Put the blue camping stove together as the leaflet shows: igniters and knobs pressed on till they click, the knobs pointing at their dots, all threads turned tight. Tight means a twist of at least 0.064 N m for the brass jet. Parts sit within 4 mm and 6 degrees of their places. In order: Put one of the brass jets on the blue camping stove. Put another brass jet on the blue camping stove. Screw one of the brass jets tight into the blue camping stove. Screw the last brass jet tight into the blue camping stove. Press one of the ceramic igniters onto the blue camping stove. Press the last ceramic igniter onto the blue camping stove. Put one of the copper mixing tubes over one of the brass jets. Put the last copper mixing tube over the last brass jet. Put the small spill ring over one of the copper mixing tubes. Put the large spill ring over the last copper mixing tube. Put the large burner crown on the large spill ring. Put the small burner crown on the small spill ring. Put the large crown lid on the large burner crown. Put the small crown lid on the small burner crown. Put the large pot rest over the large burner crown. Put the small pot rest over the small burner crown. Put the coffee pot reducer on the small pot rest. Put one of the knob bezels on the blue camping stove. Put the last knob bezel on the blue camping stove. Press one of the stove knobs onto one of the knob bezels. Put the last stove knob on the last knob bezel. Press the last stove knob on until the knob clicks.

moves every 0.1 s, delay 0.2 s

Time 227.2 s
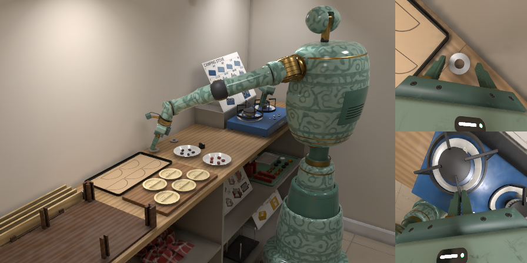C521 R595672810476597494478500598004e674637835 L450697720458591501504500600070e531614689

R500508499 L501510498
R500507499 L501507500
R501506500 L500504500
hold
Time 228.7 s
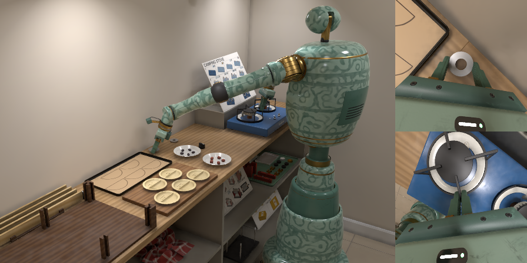C521 R595678809476597494478500598004e676640833 L451703719458591501504500600053e531618692

hold
R501495501 L501495500
R502487502 L501486500
R509480509500501499540 L500472500
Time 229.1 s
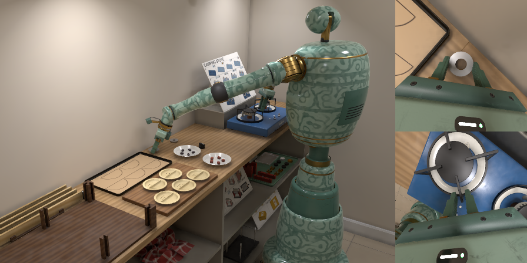C521 R595678809476597494478500597019e675640833 L450703719459591501504500600053e531618692

R520479520500502498540 L501457500
R531483534501503497530 L505446502
R541492544501504496500e539490518 L512439506500501500500
R546498549501505496500e545493514 L524443513500503500500
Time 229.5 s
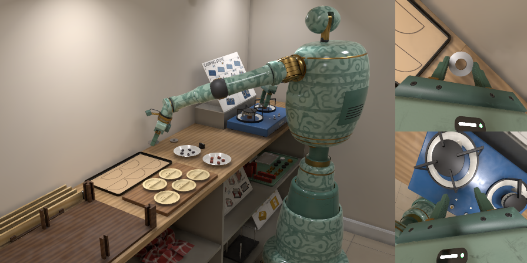C521 R600671815477597495480501598061e678635837 L450689719458591501504501600053e531612686

R547501550500505495500e546491511 L539454522500505500500
R547500551500504495500e544488508 L550470530500506499500
R547500551501504495500e542488506 L556486533500507499500
R547500552501505495500e540488504 L560496536500508499500
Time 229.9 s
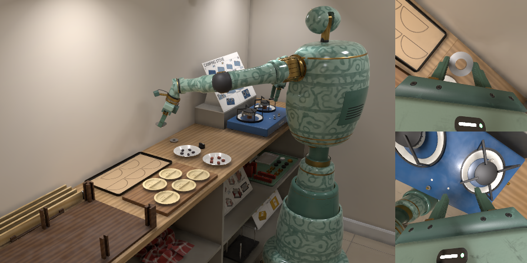C521 R619669835483598497486501599061e696631844 L462668726457590503509501600053e533601673

R547501551501505495500e535488501 L561500536500508499500
R547500551501505495500e532488499 L562500537500508499500
R547500551501505495500e527488499 L562501536500508499500
R547500551500505495500e523489499 L562501537500508499500
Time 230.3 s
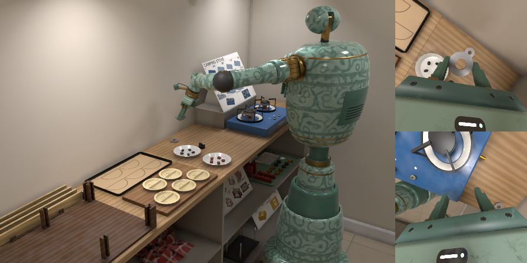C521 R638669857489599499493501600061e712626846 L486666741458591508519500598053e534600670

R547500551500504495500e518490499 L561501537500508499500
R546500550501504495500e513492499 L561501537500508499500
R545500549501505495500 L561501536500508499500
R537508540500504496500 L560500536500508500500e492508543
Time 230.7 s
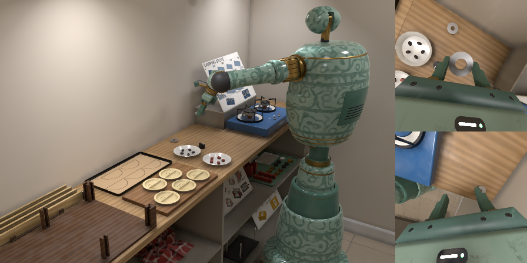C521 R657669878496600499499501600061e722622845 L511666756460591513530500595053e531602677

R524522526 L559500538500508500500
R511535512501501499500 L557500541500508500500
R503540503 L555500542500508499500
R499540499 L553499544500508499500
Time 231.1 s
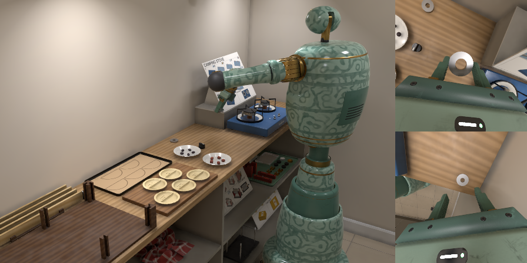C521 R671675893500600499504501600061e724621845 L535666772461591517541500591053e528606694

R498541499 L553499546500508500500
R499536500 L551499548500508500500
R500528500 L550499550500508500500
R500517499 L547499551500508500500
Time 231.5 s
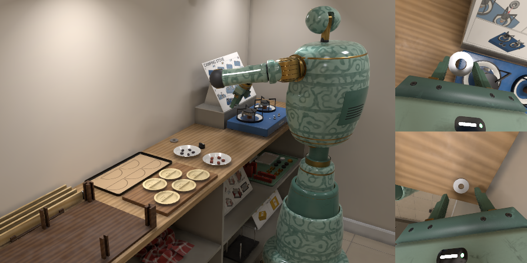C521 R671692893500600499504501600061e721628843 L557666791464591521551501586053e530609720

L546499551501508500500
L546499552501508499500
L546499552501508499500
L545499552501508500500
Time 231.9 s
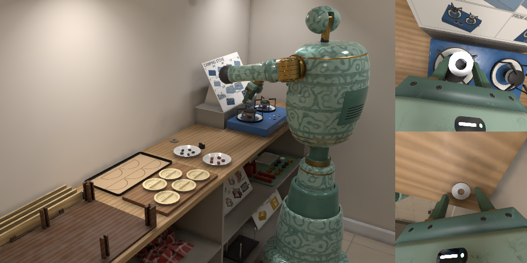C521 R671698893500600500504500600061e720631842 L577666813466591524560501580053e542610746

L545499552501508500500
L543499549501508499500
L538499544501507499500
L528501533501505500500
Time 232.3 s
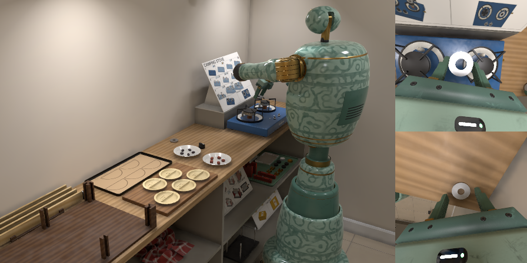C521 R671698893500600500504500600061e720631842 L595666835469591527568501573053e561612765

L517505521502504500500
L508506511
hold
hold
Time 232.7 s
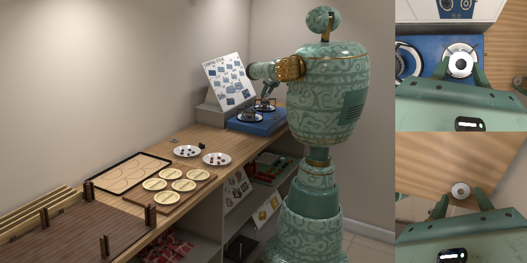C521 R671698893500600500504500600061e720631842 L606667848472591530573500568053e578613773

hold
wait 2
L499500499
hold
L499499499
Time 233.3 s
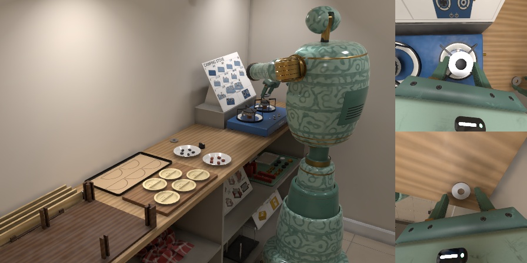C521 R671698893500600500504500600061e720631842 L606668848472591531573500568053e578613773

hold
hold
R500505499 L501505500
R500509499 L501510500
R499512499 L501511500
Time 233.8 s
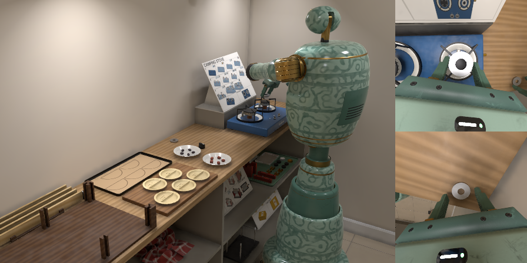C521 R671698893500600500504500600061e720631842 L606668848472591531573500568053e578613773

R499510500500500500474 L500508500
R500506500 L500507499
L500506499
L500504500
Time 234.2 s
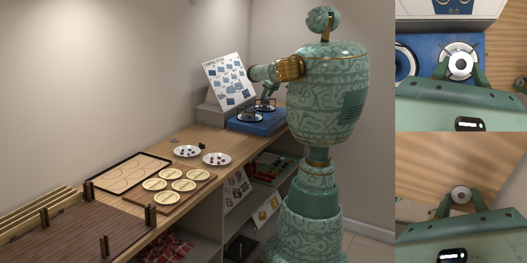C521 R671703893500600500504500600044e718633841 L606672848472591531573500568053e579616773

hold
hold
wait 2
L500500500499500500514
hold
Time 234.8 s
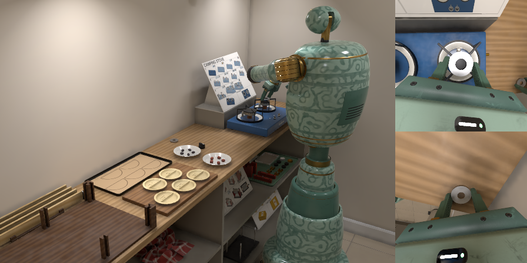C521 R671703893500600500504500600044e718633841 L606674848472591531573500568053e580616773

hold
hold
R500497500 L500495499
R500489500 L500486498
R499475498500501500500 L494477492500501500500
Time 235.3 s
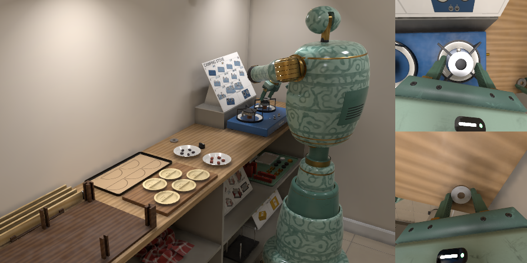C521 R671703893500600500504500600044e718633841 L606674848472591530573500568067e580616773

R497463494500503500500 L484471481500502500500
R491457485500507500500 L472477467499504499494
R483455472500513500500 L461488455498505499500
R475464460499519499500 L455497448498506499500
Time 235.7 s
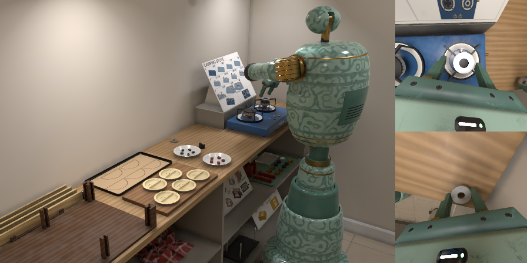C521 R670694892500600500506500600044e721630842 L604666845472591530574500567067e573613771

R469478451499524500500 L454500445498506499500
R466491446499526500500 L454501445497506498500
R466497444499527501500 L455502446497506498500
R465500443499527501500 L454501446497506499500
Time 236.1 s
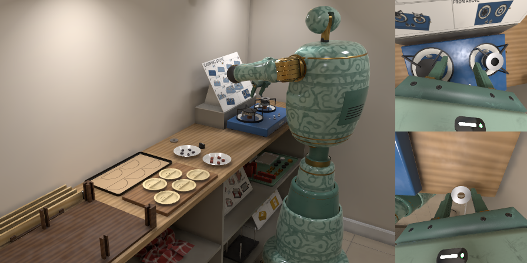C521 R661680878501600501531499595044e724625844 L587662825476592532580500560061e550612755

R464500443499527500500 L453501446498506499500
R464500444499527500500 L452501447498506499500
R465500444499528500500 L450501449497506499500
R466500444499528501500e463508501 L447500453497506499500
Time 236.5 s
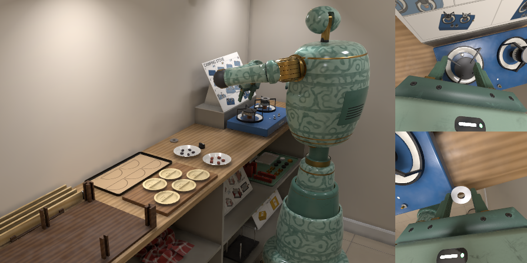C521 R647679855501600501564499577044e718626845 L568663803481593531585500553061e534612729

R465499445500527501500e459508500 L445501457497506499500
R468499449500525500500e458505498 L442501461498506499500
R472499455499522500500 L439500465498506499500
R479502466499517500500 L437500469498507500500
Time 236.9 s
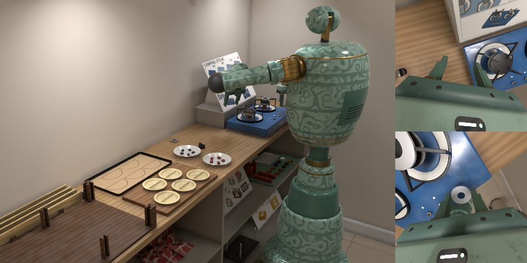C521 R633680832501600501589499546044e703629845 L547663783485594530589500545061e528609700

R488506479499511500500 L436500474498507500500
R494506490500505501500 L435500476498506500500
R498504496500502501500 L434499477498506500500
L435500477498506500500
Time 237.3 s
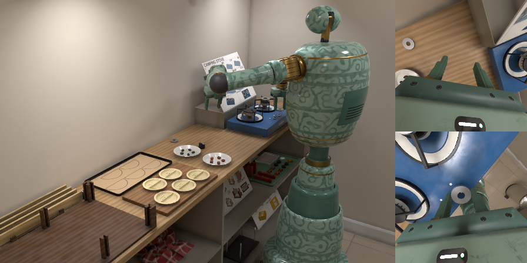C521 R624680817502600500597498523044e689630844 L521663770489595528593499537061e530605682

L435502477498506500500
L438512479498506500500
L444527481498506501500
L457542486498505501500
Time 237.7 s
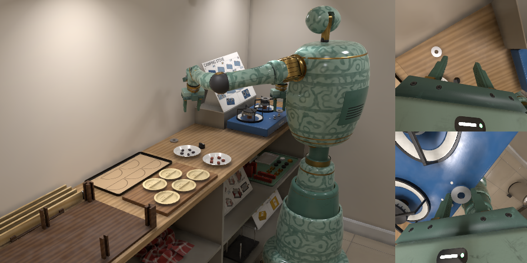C521 R623682816501600500598499521044e689631843 L494664760493596527596499529061e530604681

L473552491
L488553496499501501500
L496548499
L500539501
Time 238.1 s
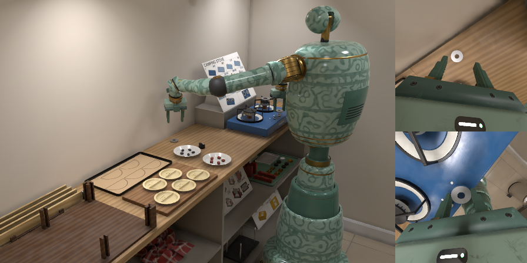C521 R623682816501600500598499522044e689631843 L475679753495597525597499522061e530611691

L502530502
L502519501
L501508501
hold
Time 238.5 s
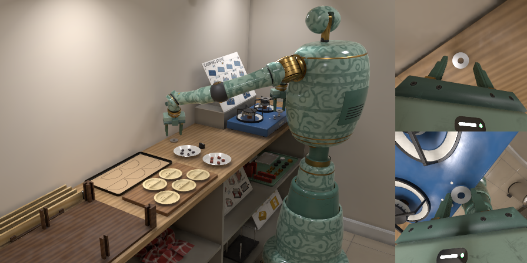C521 R623682816501600500598499522044e689631843 L474696752495597525597499522061e531619697

hold
hold
hold
hold
L501499500
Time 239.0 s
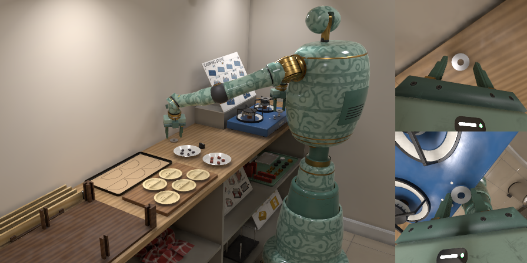C521 R623682816501600500598499522044e689631843 L474698753495597525598500522061e531620698

hold
L501500500
L501500500
hold
R501501500
R501507501 L500504500
R501513501 L500508500e500501505
R501514501 L500510500
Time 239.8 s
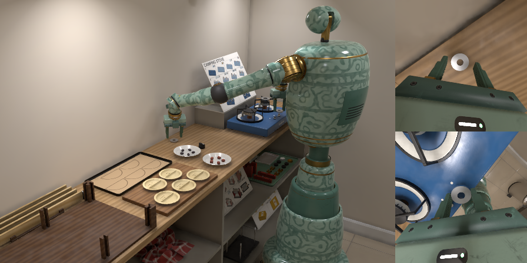C521 R623682816501600500598499522044e689631843 L474698753495597525598500522061e531620698

R500512501 L500508500
R500511500 L500506499
R500508499 L500503499
R501505500
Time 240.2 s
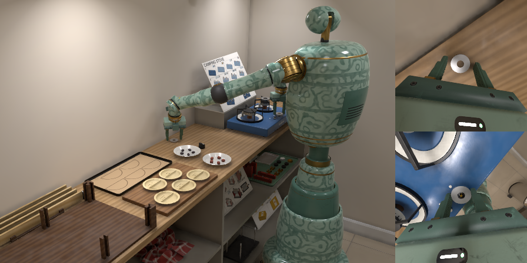C521 R623687817501600500598499522044e690634842 L474702753495597525598500522061e532621700

hold
L500500500
L500500500500500500474
hold
hold
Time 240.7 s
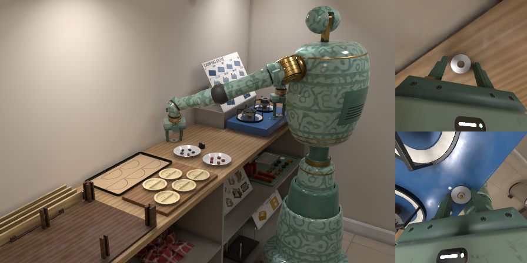C521 R623689817501600500598499522044e690635841 L474703752495597525598500522061e532622701

hold
hold
hold
R501502500500500500511
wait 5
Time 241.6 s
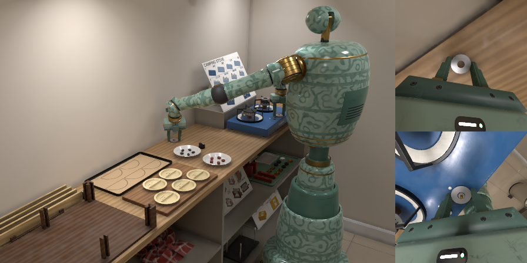C521 R623689817501600500598499522044e690635841 L474703753495597525598500522044e532622701

R500495500 L501495500
R500486500 L501486500
R500471501500499500500 L500473499
R499456503500498500500e494475513 L500459499
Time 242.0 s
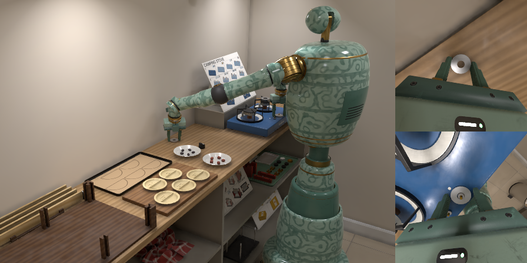C521 R623689817501600500598499522055e690635841 L474702753495597525598500522045e532622700

R492449511500494500500 L505447501
R483449524500487500500 L513440503
R472459538500480500471 L525444508
R464475548500474500500e475491497 L541454513
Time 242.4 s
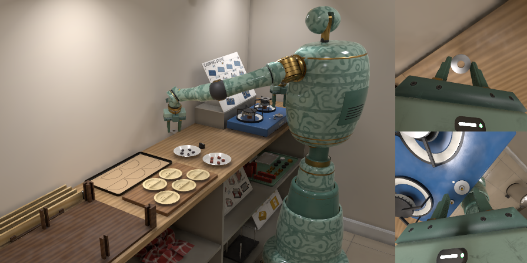C521 R622673819501600500597499526055e688625846 L475687753494597525597500522044e530614693

R462490551500473500500e470504490 L554470518
R465497548500475500500e469506487 L562485521
R472500538500480500500 L565496522
R480501528501485500500 L567499522
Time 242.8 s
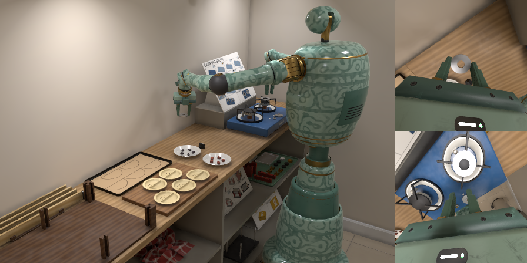C521 R608661837501600499583500556026e678619845 L490667758493597525597501523045e530606683

R489501517502491500500 L568500523
R496501507501496501500 L567500523
L567500523e496505522
L567500523
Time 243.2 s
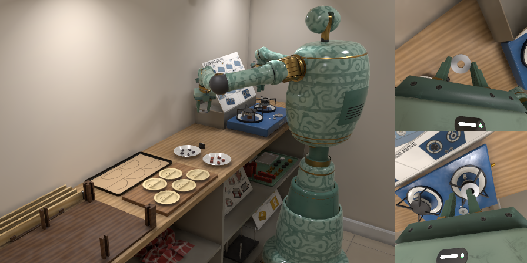C521 R599661849501600499568500573026e668619841 L516666767494597525597501522045e530606683

L565500522
L566500522
L565500522
L566500522
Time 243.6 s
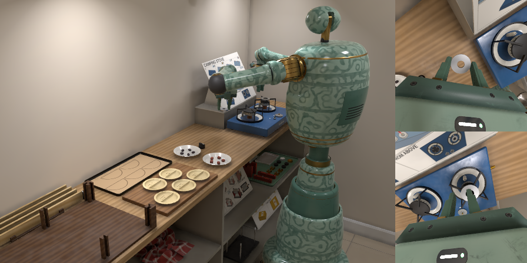C521 R598661849500600499567501574026e668620841 L543666777494597525597500522045e529609694

L565499522
L565499523
L564499522
L564499522
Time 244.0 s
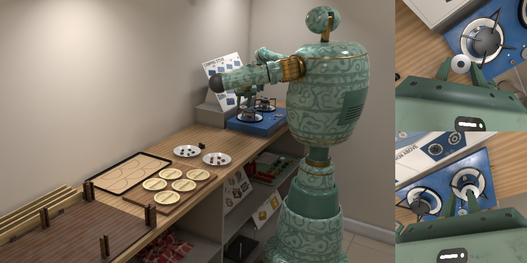C521 R598661849500600499568500574026e668620841 L570666787494597525598500522044e530613715

L564501522
L564505522
L555514519
L539527513
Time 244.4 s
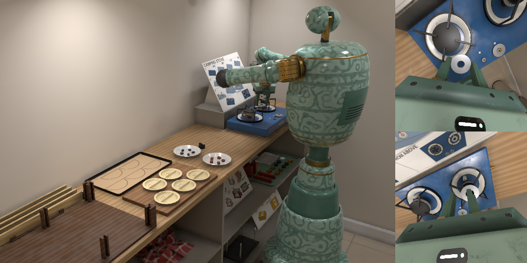C521 R598661849500600499568500574026e668620841 L596666797494597525597500522044e540613742

L522533507
L509529502
L502518500
hold
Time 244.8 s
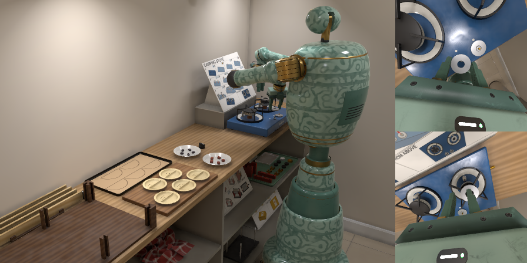C521 R598661850500600499568500574026e668620841 L614676803494597525597500522044e553620755

hold
hold
hold
hold
hold
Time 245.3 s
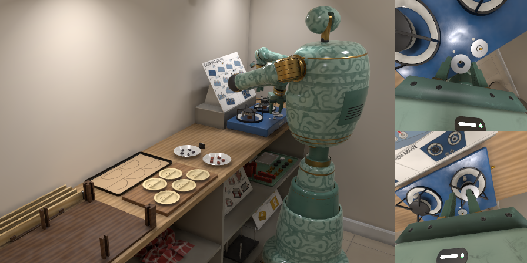C521 R598661850500600499568500574026e668620841 L615680803495597525598499522044e554623754

L500500499
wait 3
L500507500
L500514500
L500515499
L500513499
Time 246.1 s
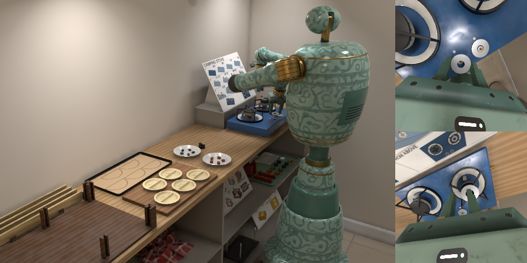C521 R598661850500600499568501574026e668620841 L615683803495597525598499522044e554624754

L500511500e503510496
L500508500e503509497
L500504500
L500501500
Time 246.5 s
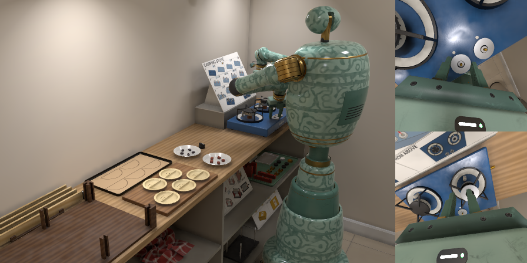C521 R598661850500600499568500574026e668620841 L615688803495597525598499522044e555628752

hold
hold
L500500500500500500511
hold
hold
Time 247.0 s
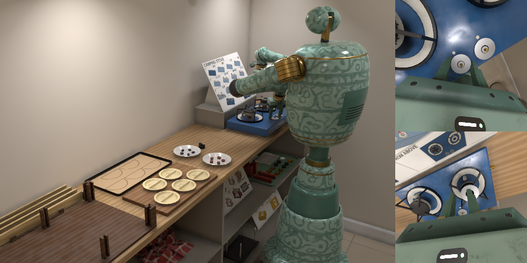C521 R598661849500600499568500574026e668620841 L614688803495597525597500522050e556629752

hold
L501496499
L500489499
L500479500
L500469500
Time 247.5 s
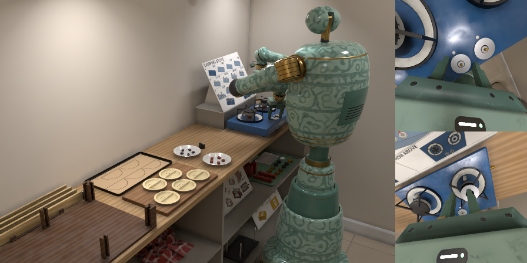C521 R598661850500600499568500574026e668620842 L615688803495597525598500522055e556629752

L501467499497496499500
L501474497492489498500
L501484496487483496488
L501493496486480495500
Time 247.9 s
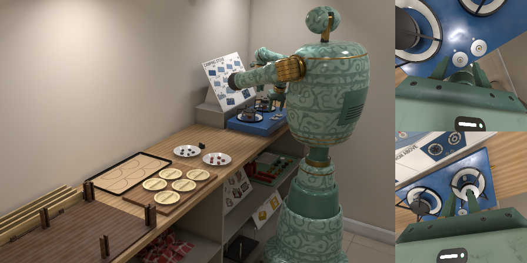C521 R598661849500600499568500574026e668620842 L614676803495597522596499526055e554622755

L501498497487482495500
L501500497491487496500
L501500498495492497500
hold
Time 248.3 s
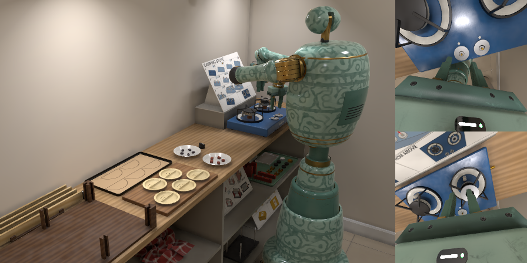C521 R598661850500600499568500574026e668620841 L615673802498600503587500550043e556615759

hold
hold
B499502500
B498507500
B496512500
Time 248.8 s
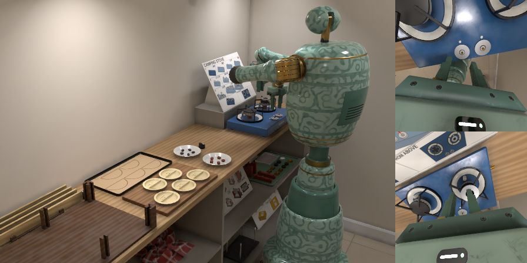C521 R598661849500600499568501574026e668620841 L615673801500600500584500554043e556614760

B494517500
B491521500
B490526500
B489530500
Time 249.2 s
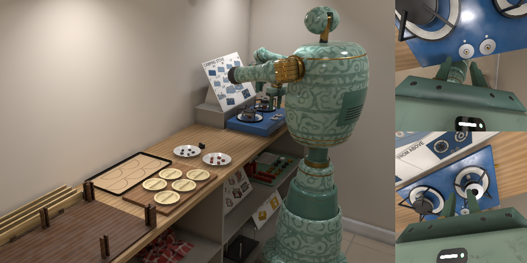C521 R596662846500600499568501574026e666620838 L612673798500600500584500554043e553614756

B487534499
B486537499
B484542500
B483545500
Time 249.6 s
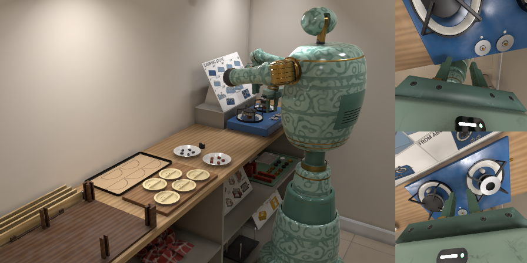C521 R589661835500600499568501574026e659620827 L606673787500600500584500554043e546614745

B482547500
B482549500
B481551500
B480552499
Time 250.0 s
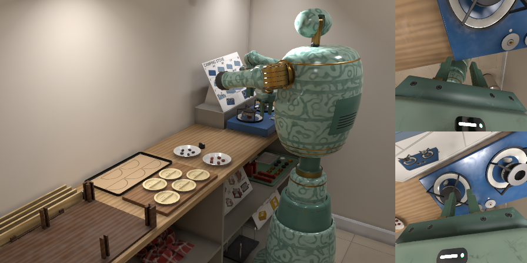C521 R579661818500600499568500574026e649620810 L595673770500600500584500554043e536614728

B479554499
B479555500
B479555500
B479555500
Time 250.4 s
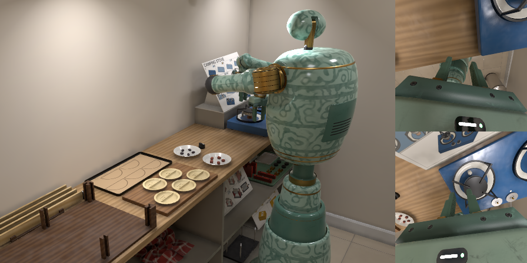C521 R567662799500600499568501574026e637620790 L583673750500600500584500554043e524614709

B480554499
B480552500
B481551500
B482549500
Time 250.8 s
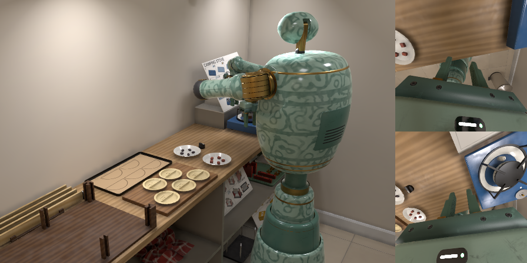C521 R554661778500600499568500574026e624620770 L570673729500600500584500554043e511614688

B483546500
B483544500
B485540500
B486537499
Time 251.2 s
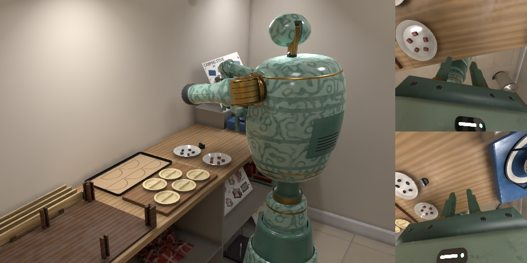C521 R542661759500600499568500573026e612620751 L558673711500600500584500554043e499614670

B487533499
B489528500
B491524500
B493520500
